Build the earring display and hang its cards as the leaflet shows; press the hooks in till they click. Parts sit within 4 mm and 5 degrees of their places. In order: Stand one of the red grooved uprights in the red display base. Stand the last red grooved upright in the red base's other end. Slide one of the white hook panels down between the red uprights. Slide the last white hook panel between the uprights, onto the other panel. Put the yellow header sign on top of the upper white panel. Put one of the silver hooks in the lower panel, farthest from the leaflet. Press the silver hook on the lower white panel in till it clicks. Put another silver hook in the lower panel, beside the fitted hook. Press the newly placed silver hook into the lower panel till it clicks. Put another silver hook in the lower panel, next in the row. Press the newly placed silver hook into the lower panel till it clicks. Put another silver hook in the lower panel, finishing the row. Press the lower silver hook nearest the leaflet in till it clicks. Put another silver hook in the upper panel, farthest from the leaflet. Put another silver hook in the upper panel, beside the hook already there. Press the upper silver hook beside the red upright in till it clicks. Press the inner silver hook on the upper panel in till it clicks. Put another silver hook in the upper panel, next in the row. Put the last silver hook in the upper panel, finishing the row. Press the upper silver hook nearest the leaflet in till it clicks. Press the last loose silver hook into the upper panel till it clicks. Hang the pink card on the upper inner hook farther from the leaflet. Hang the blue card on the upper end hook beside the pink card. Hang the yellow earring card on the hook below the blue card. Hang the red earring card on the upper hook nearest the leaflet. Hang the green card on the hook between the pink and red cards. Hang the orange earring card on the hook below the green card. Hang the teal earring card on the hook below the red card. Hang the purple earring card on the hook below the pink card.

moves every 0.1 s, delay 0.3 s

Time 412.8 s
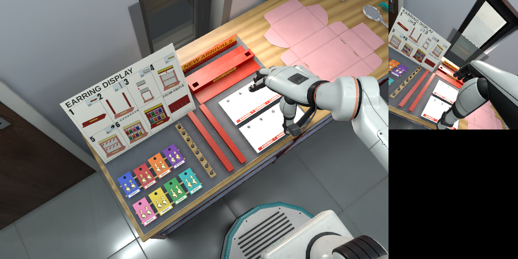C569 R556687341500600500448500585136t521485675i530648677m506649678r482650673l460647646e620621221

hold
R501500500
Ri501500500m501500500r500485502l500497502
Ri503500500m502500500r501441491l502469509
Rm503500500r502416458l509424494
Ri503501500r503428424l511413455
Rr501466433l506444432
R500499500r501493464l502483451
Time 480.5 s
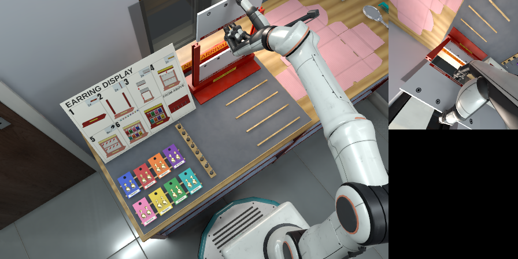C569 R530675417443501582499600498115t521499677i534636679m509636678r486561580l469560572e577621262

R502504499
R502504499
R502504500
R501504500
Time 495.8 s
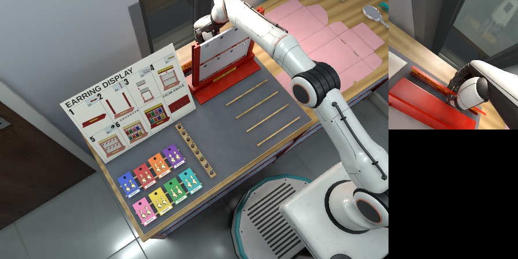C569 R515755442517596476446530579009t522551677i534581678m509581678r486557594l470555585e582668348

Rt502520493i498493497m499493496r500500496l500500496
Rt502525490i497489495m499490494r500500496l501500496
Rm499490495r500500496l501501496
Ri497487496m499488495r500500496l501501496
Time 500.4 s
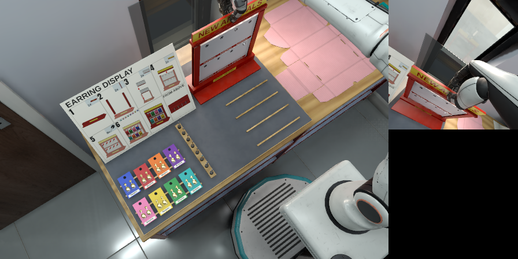C569 R529680420502600500444501583002t522555676i534579678m510579678r486561579l469559572e608613309

R501503499
R501503499
R502504499
R502504499
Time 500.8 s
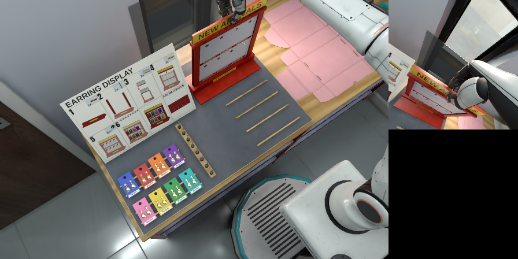C569 R529682420503600499444503583002t522555676i534579678m510579678r486561579l469559572e607614310

R501503499
R501502499
R501501499
R501499499
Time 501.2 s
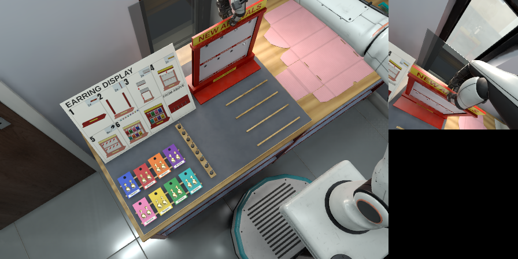C569 R529684420503600499444503583002t522555676i534578678m510579678r486561579l469559572e607614310

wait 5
R501498500t502513496i498493498m499492496
R501496499t500502499i500499499m500499499
R501491499t500499500i500501500m500501500
R501484499t500499500i500501500m500501500
R501477500t500499500i500502500m500502500
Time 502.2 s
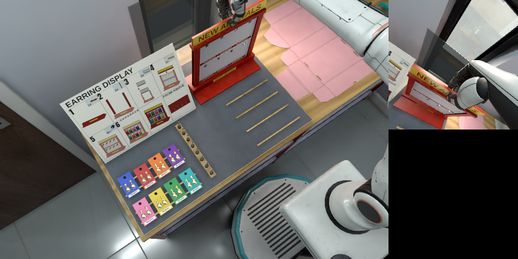C569 R529684420503600499444503583003t522554676i534579678m510579678r486561579l469559572e607614310

R501471500t500498500i500503500m500502500
R502470499t500492500i500507500m500508500r500498503l501498503
R502473499t500487500i500512500m499513500r500499505l500498504
R501479499t500483500i500516500m499517500r500497510l501497509
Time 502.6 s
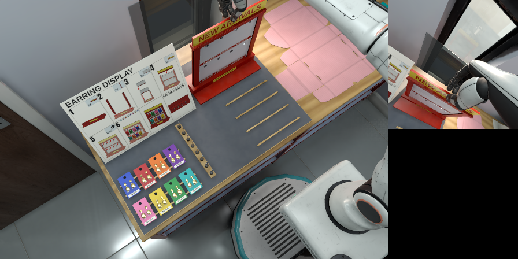C569 R529675420503600499444502583008t522552676i534581678m510581678r486561579l469559572e607614310

R501486499t500482500i500518500m499518500l500499506
R501494499t500481500i500518500m500517500r500500505
Rt500481500i500518500m500517500r500500503l501500502
Rt500481500i500518500m500517500r500500503l501500502
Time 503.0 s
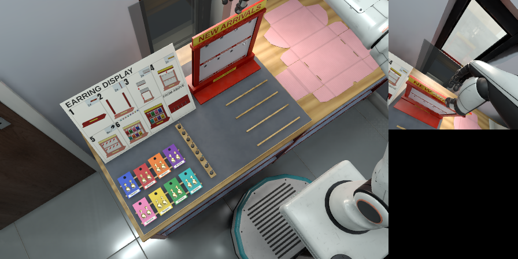C569 R529666420503600499444503583042t522535676i534598678m509599678r486558588l469556580e607614310

Rt500482500i500518500m500518500l501500502
Rt500482500i500518500m500518500r500499502l500500503
Rt500482500i500517500m500518500r500499502
Rt500482500i499512501m500517500
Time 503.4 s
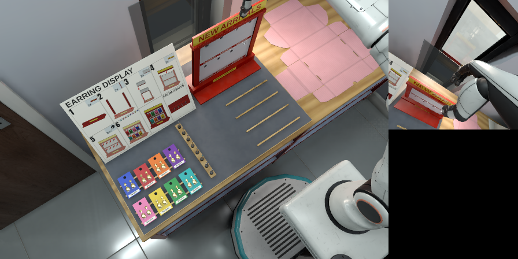C569 R529665420503600499444503583088t522511676i534621678m509621678r486558592l470556582e607614310

Rt500484499i500514500m500516500
hold
Ri500507499 B500501500
B500508500
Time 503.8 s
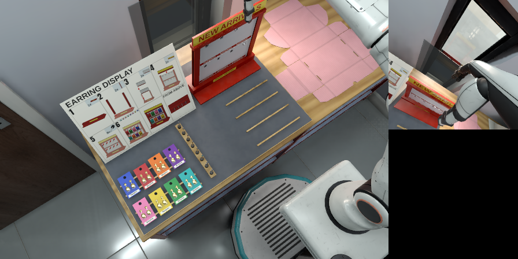C569 R529665420503600499444503583133t521488676i534641679m509644678r486557594l469556584e607614310

Ri500502500 B500520500
B500532500
B500542500
B500552500
